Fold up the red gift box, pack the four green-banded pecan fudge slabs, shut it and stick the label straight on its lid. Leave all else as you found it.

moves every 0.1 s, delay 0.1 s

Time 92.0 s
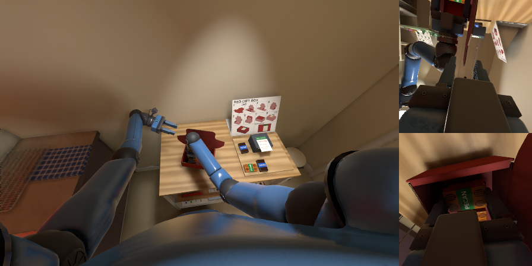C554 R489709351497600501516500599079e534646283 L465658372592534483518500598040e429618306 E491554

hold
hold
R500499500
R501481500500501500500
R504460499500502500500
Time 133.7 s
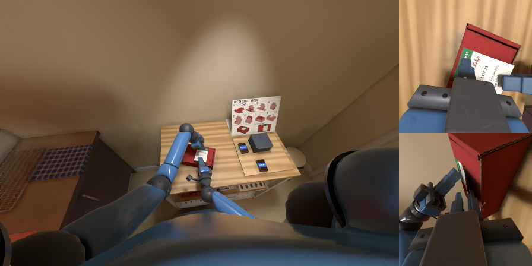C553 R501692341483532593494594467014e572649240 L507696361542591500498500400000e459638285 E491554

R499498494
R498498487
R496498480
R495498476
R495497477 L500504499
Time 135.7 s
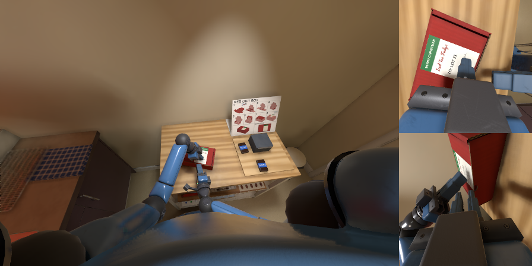C553 R499690328483532593494594467014e579648244 L503696342542591499498500400000e455647266 E491554

L500504501
L500496501
L500488501
L500488501
hold
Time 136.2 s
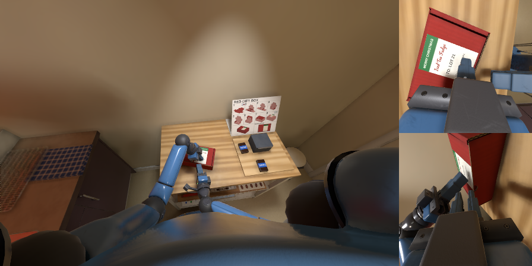C554 R499690328483532593494594466014e579648243 L503694341542591499498500400000e454647266 E491554

hold
hold
R512483497500500500540 L484490509500500500540
R524466495500500500540 L467481517500500500540
R528461495500500500540 L461477520500500500540
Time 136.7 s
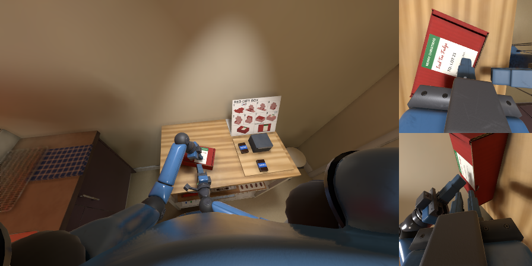C554 R501687328483532593494594467014e581647242 L501692343542591499498500400000e454647267 E491554

R526463495500500500540 L462478518500500500540
R516477497500500500540 L462477519500500500540
R505492499501500500540 L464479517500500500540
R500499501501501500529 L477487511500500501540
R499500501 L492496504500500501540
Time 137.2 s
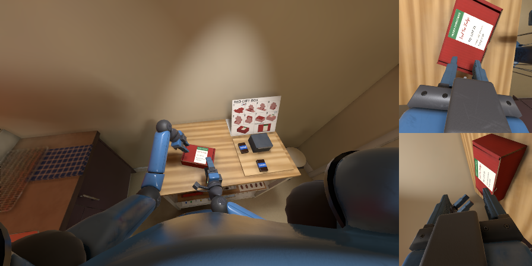C553 R511672326483532593494594466079e591641235 L480679353543590499498500400042e448644276 E491554

R500500500500500500500 L500500500500500500537
L501500499500500500500
hold
hold
L500500500
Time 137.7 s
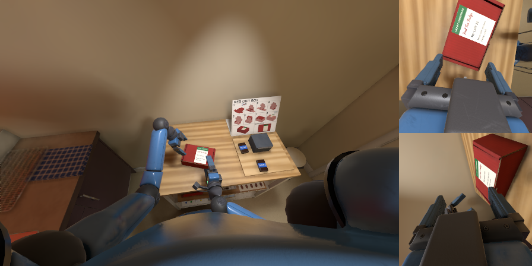C554 R511672326483532593493594467093e591641235 L478678354542591499498500400094e448643277 E491554

hold
hold
hold
hold
hold
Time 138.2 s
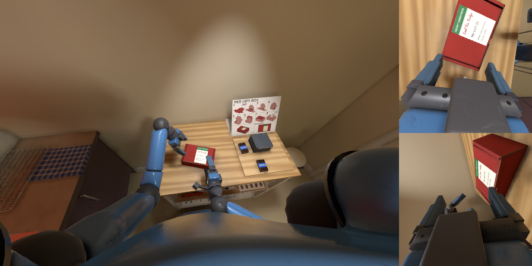C554 R511672325483532593494594466093e591641235 L478678354542591499498500400094e448643277 E491554

hold
hold
hold
hold
hold
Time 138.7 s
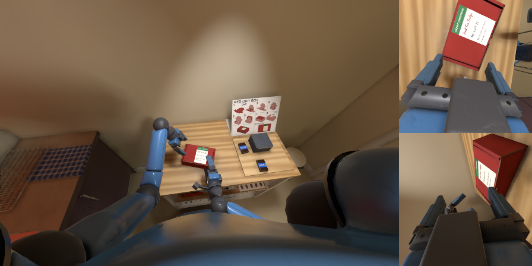C554 R511672325483532593494594466093e591641235 L478678354542591499498500400094e448643277 E491554

hold
hold
hold
hold
hold
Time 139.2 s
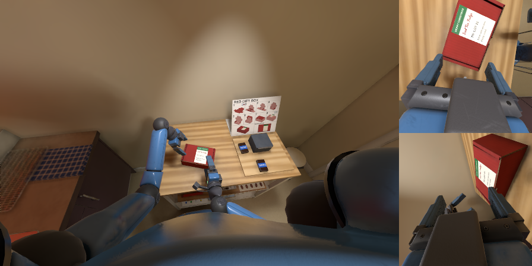C554 R511672326483532593494594467093e591641235 L478678354542591499498500400094e448643277 E491554

done
